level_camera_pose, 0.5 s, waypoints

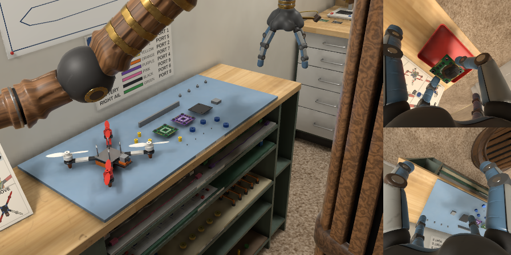R 322 536 1477, 0 100 0, -83 0 -55, 195, tips 0 -110 179, 109 0 179, 0 109 179, -109 0 179. L -578 632 559, 0 100 1, 75 0 -66, 62, tips 0 40 179, 130 0 170, 0 -41 179, -129 0 170. Base. Camera 1598, -2 49 87, 100 3 0
R581634619500600500417500445195t500500500i500500500m500500500r500500500 L355658390500600501575500434062t500500500i500500500m500500500r500500500 B500500500

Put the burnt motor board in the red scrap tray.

L356661389501600500575500434047t500496499m500506498
